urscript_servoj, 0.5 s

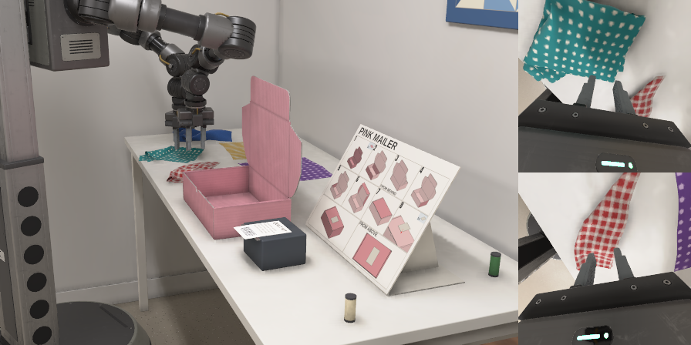R joints 75 32 -108 113 -67 -23 105, 412 -200 883, 3 6 -100, 89 -46 0, 33. L joints 76 -11 -120 67 -60 -3 21, 475 -31 835, 0 0 -100, 50 -87 -1, 33. Torso joints 856. Base. Camera -785 -1880 1412, 63 72 -29, 75 -66 1
servoj([1.3067, 0.5664, -1.8805, 1.9763, -1.1628, -0.3973, 1.8253]) # right
rq_move(178) # right
servoj([1.3274, -0.1886, -2.0917, 1.1734, -1.0500, -0.0443, 0.3613]) # left
rq_move(179) # left
set_torso([0.856])
set_base([0.000, 0.000, 0.0000])

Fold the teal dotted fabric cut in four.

servoj([1.3055, 0.5662, -1.8808, 1.9748, -1.1614, -0.3981, 1.8231]) # right
servoj([1.2246, -0.2031, -2.0836, 1.0495, -1.0262, -0.0913, 0.2648]) # left
set_base([0.000, 0.000, 0.0004])
